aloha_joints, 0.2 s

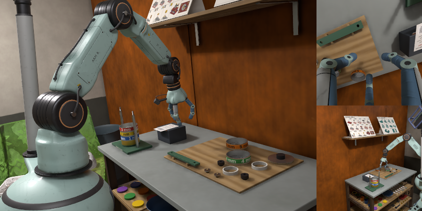R joints -20 32 95 -4 36 -17, 535 196 168, 19 6 -98, 75 63 18, 65, tips 0 -41 147, 35 20 146, -35 20 147. Torso joints 299. Base. Camera -178 -878 498, 48 86 -19, 85 -50 -12
[-0.350, 0.551, 1.665, -0.077, 0.628, -0.290, 0.46, 0.000, -0.041, 0.147, 0.035, 0.020, 0.146, -0.035, 0.020, 0.147, 0.299, 0.000, 0.000, 0.000]

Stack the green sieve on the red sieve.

[-0.250, 0.592, 1.621, -0.030, 0.668, -0.492, 0.53, 0.000, -0.046, 0.147, 0.040, 0.023, 0.146, -0.040, 0.023, 0.147, 0.299, 0.000, 0.000, 0.000]
